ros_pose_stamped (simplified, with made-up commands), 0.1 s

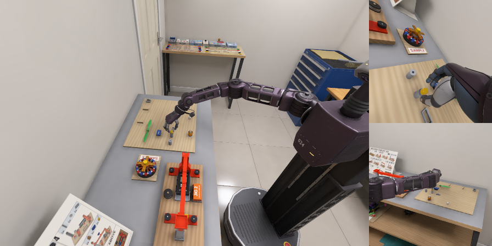R 633 -367 923, 0 0 -100, 97 25 0, 29, tips 13 18 105, 20 60 106, 5 60 106, -9 34 55, -18 33 50. Base. Camera 728 346 1614, -17 -73 -66, -98 19 4
pose: {position: {x: 0.6333, y: -0.3674, z: 0.9231}, orientation: {x: 0.614, y: 0.789, z: 0.001, w: 0.001}}
gripper: {position: 0.0294}
thumb: {thumb_x: 0.0127, thumb_y: 0.0183, thumb_z: 0.1047}
index: {index_x: 0.0198, index_y: 0.0605, index_z: 0.1060}
middle: {middle_x: 0.0053, middle_y: 0.0601, middle_z: 0.1056}
ring: {ring_x: -0.0087, ring_y: 0.0343, ring_z: 0.0551}
little: {little_x: -0.0182, little_y: 0.0330, little_z: 0.0498}
base: {forward: 0.0000, left: 0.0000, turn_left: 0.000}

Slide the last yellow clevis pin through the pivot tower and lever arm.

pose: {position: {x: 0.6345, y: -0.3685, z: 0.9080}, orientation: {x: 0.614, y: 0.789, z: 0.001, w: 0.001}}
thumb: {thumb_x: 0.0128, thumb_y: 0.0182, thumb_z: 0.1047}
index: {index_x: 0.0198, index_y: 0.0604, index_z: 0.1060}
middle: {middle_x: 0.0052, middle_y: 0.0611, middle_z: 0.1057}
ring: {ring_x: -0.0087, ring_y: 0.0342, ring_z: 0.0552}
little: {little_x: -0.0177, little_y: 0.0331, little_z: 0.0496}
base: {forward: 0.0001, left: -0.0001, turn_left: 0.000}
